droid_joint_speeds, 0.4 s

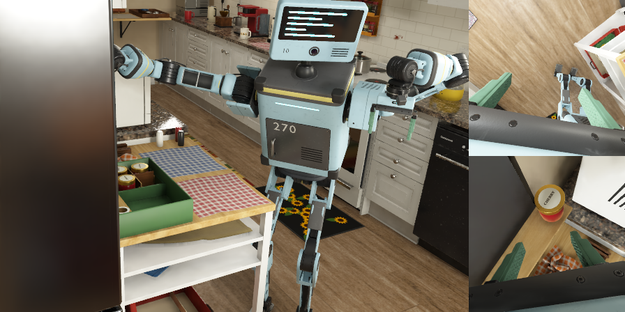R joints 150 81 -106 74 -124 98 -114, 420 -766 275, 7 -56 -82, -99 -12 0, 75. L joints 23 125 26 117 131 -93 36, 350 357 326, 0 0 -100, 0 -100 0, 110. Torso joints 428. Base. Camera 1952 424 848, -86 -32 -39, -37 93 6

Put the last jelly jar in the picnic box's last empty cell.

[-0.12, -0.13, 0.05, -0.73, 0.02, -0.39, -0.46, 0.32, 0.00, 0.00, 0.00, 0.00, 0.00, 0.00, 0.00, 0.00, 0.000, 0.000, 0.000, 0.000]
